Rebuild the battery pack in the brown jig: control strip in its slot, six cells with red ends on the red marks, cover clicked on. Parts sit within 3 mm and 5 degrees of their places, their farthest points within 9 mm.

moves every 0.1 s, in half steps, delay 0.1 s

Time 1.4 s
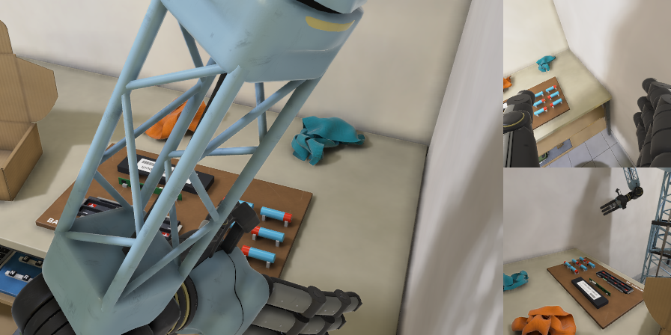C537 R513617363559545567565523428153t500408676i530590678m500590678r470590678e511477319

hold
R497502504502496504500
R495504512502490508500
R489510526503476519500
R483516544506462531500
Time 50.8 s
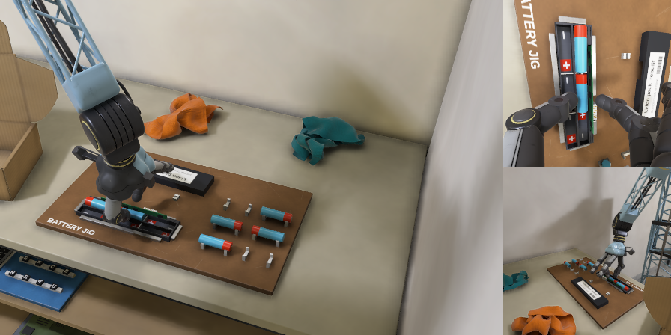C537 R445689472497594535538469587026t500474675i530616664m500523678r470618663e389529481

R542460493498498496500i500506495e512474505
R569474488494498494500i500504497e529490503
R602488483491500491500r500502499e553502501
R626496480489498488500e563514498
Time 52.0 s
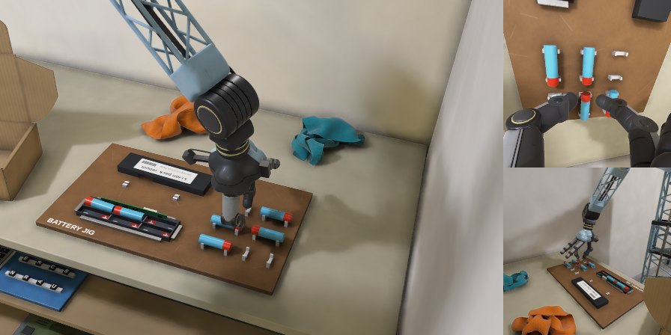C537 R510684461515597517530479593027t500474675i530625657m500524678r470625657e423536477

R530518497
R511512499
hold
R500502500
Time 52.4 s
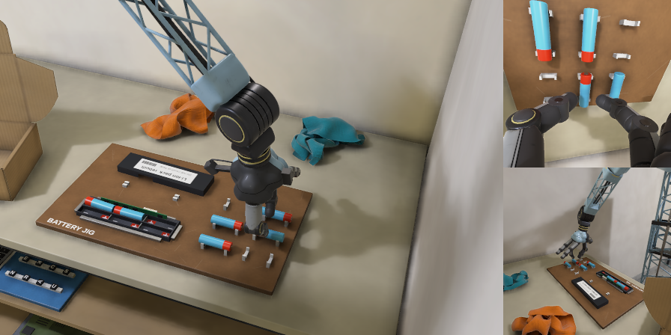C537 R516687460518597516529480593027t500474675i530625657m500524678r470625657e425539476

hold
hold
hold
R499502498498500501500
R500506500498502501500
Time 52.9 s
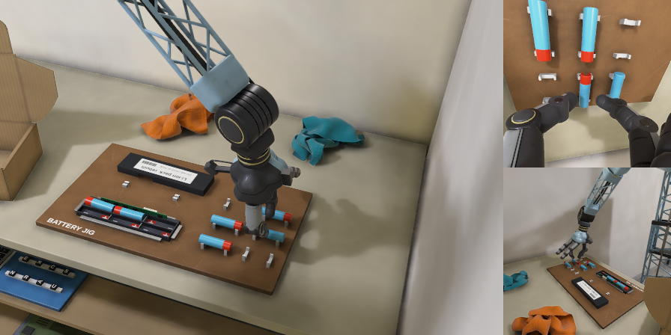C537 R516687460518597516529480593027t500474675i530625657m500524678r470625657e425539476

R503516501498504501500
R504526503499504503500
R505532504
R505532504
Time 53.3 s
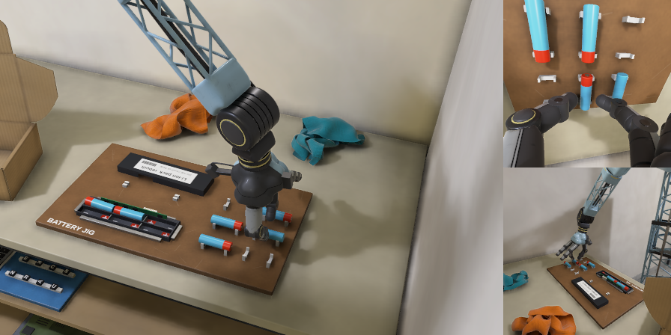C537 R516691460517598514531481593027t500474675i530625657m500524678r470625657e427541475

R504522503
R501512502e498512496
Re493508499
hold
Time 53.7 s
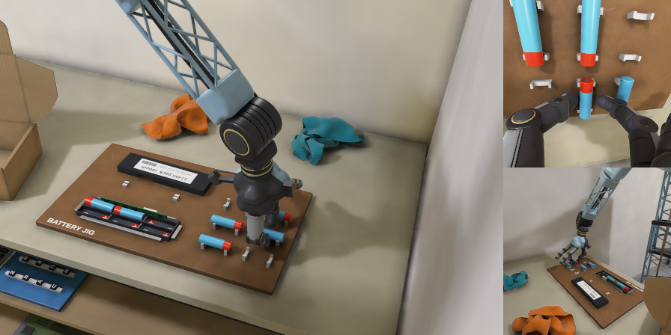C537 R517695461517598514531481593027t500474675i530625657m500524678r470625657e428544474

hold
hold
Rt500501501m500498500
Rt500504501m500495500
hold
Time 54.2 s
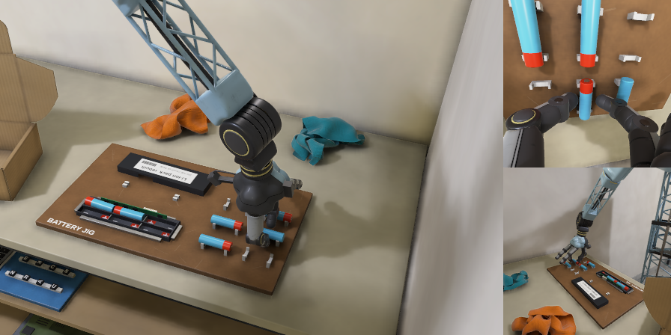C537 R517695461517598514531481593025t500475676i530625657m500523678r470625657e428544474

Rt500505500m500495500
Rt500506500m500495500
Rt500506500m500495500
Rt500502499m500498499
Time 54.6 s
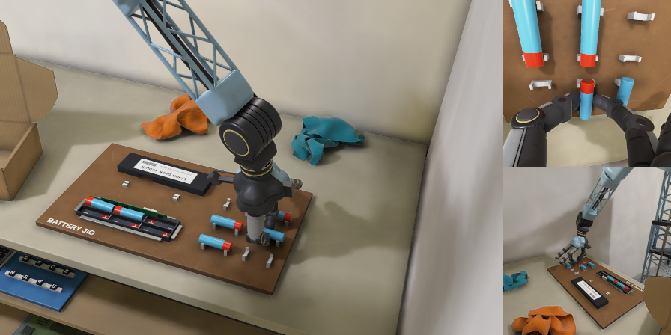C537 R517695460517598514531481593016t500479676i530625657m500518678r470625657e428544474

Rt500504498i500498502m500493497r500498502
Rt500507497i500494505m500489495r500493506
Rt500509496i500493506m500487495
Ri500492506r500492506
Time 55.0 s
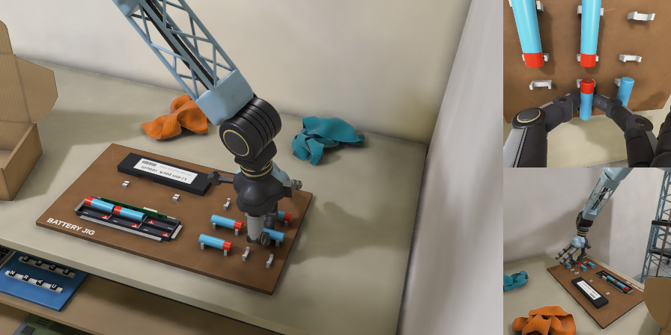C537 R517695461517598514531481593014t500479676i530621660m500517678r470621660e428544474

R500494500i500492506m500487495r500492506
R500484500t500509497i500492506r500492506
R500464500i500492505r500492505
R496448500i500492505r500492505
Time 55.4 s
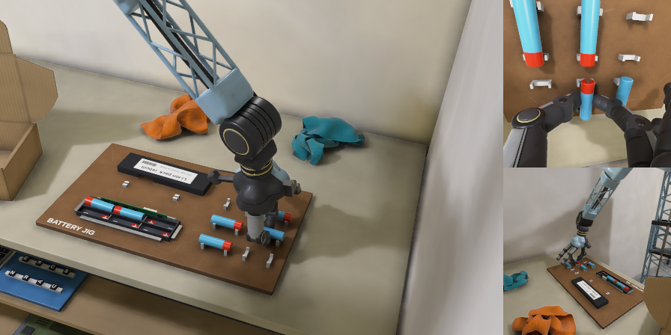C537 R517693461517598514531481593014t500480676i530612667m500517678r470612667e427542475

R482442501501500502500i500492505r500492505e476454518
R461448503504502503500i500492505r500492505
R429466507507502505500
R398482510509500509500e443472517
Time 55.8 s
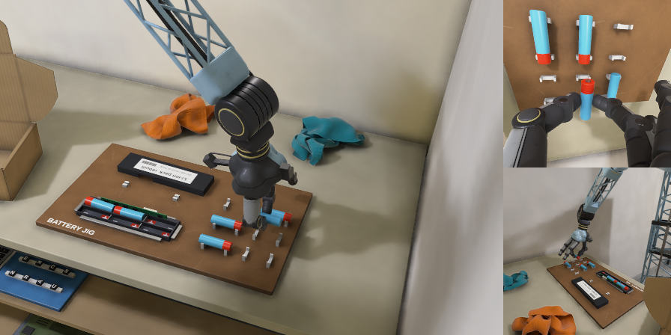C537 R512682461516597516532479592014t500480676i530602673m500517678r470602673e421533478

R371496511513500511500e431484515
R362500514513500511500e425484513
R359504513514500513500e426486511
R363506513514500513500e433490507
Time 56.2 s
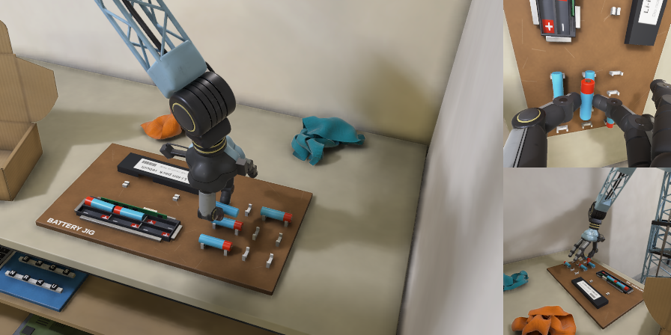C537 R486681464510596525534474590014t500480676i530600675m500517678r470600675e406529481

R379514508513502511500e445498503
R404518507509500509500e457504501
R438520504506500506500e474512498
R468518504
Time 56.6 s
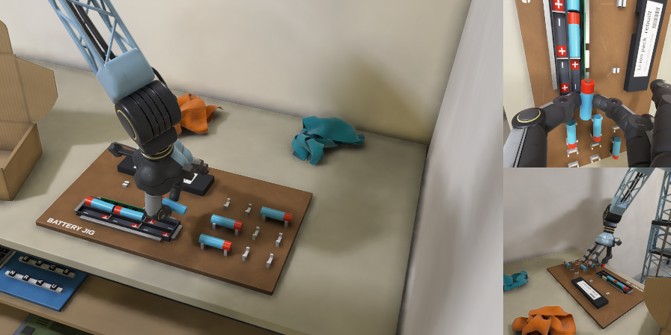C537 R463684466504595532536469588014t500480676i530600675m500517678r470600675e395530481

R489512501502500504500
R498506501
hold
hold
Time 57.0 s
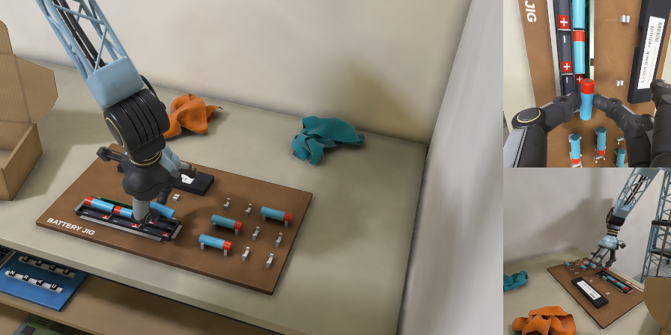C537 R460686466502594533536468588014t500480676i530600675m500517678r470600675e396531481

hold
R500500500
R500504500
R500510500
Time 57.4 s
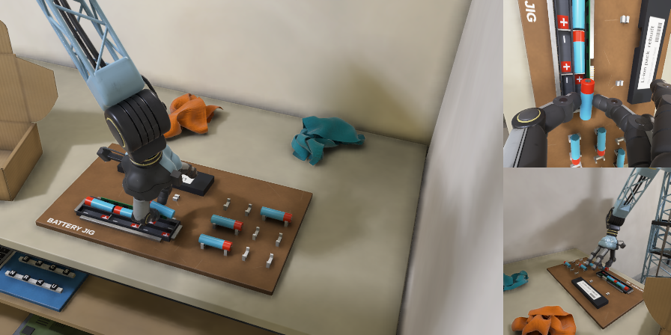C537 R460686466502594533536468588014t500480676i530600675m500517678r470600675e396531481

R500516500
R502520499
R502522499
R500522500
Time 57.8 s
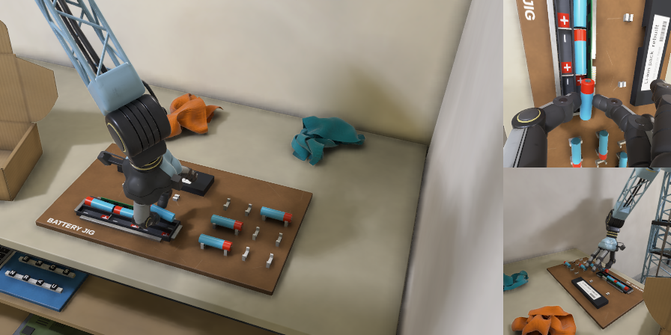C537 R461690466502594533536468588014t500480676i530600675m500517678r470600675e397534481

R500518500
R504510498
Re494512497
R504502498
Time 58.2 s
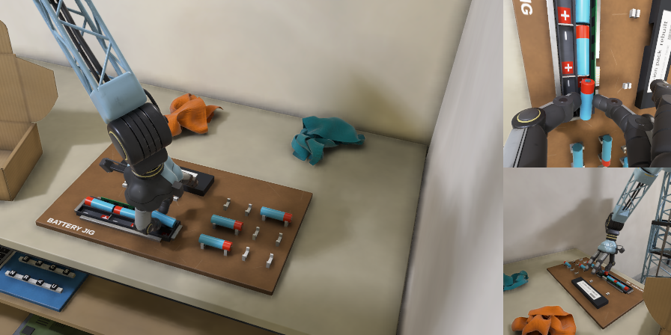C537 R461692466502594533536468588014t500480676i530600675m500517678r470600675e397537480

hold
hold
Rt500508497i500499500m500488496
R502502499t500504499m500494498
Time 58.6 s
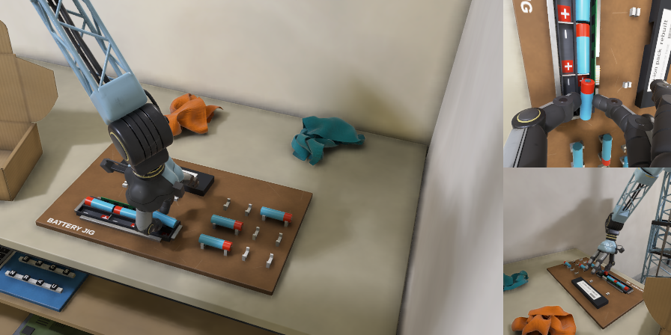C537 R461692466502594533536468588014t500480676i530600675m500517678r470600675e397537480

Rt500499500i500501500m500499500
Ri500501500m500501500
Rt500499500
Rm500501500
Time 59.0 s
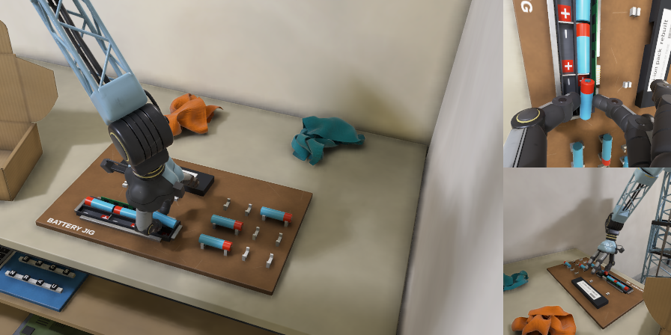C537 R461693466502594533536468588017t500478676i530600675m500518678r470600675e397538480

R502500499t500499500m500501500
R502498499t500496500i500504497m500505500r500505497
R502496499i500513492m500505500r500514491
R500486500i500519488r500519487
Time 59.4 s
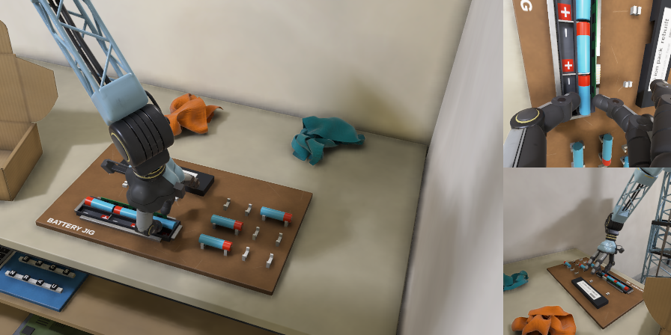C537 R462693466502594533536468588021t500476676i530602674m500521678r470602673e397537480

R500474500m500502500
R505460497i500509493r500512491
R514454492497498499500i500505496m500501500r500507494
R538462482495498498500i500505496r500505496
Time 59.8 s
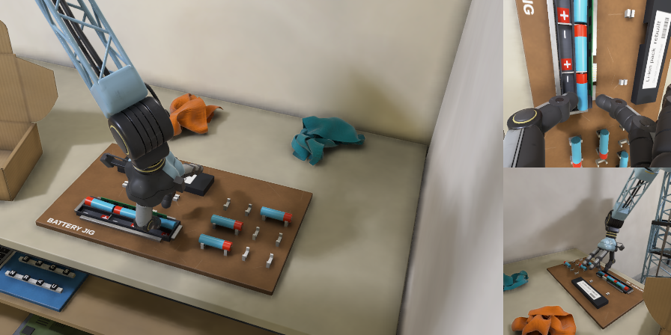C537 R462687466502594533536468588026t500474676i530618663m500523678r470622660e397532481

R563474470491496500500i500505496e544488501
R592490455488496499500i500504496r500504497e568508495
R604502448487496500500r500502498e577520490
R599514451487496500500e576528486
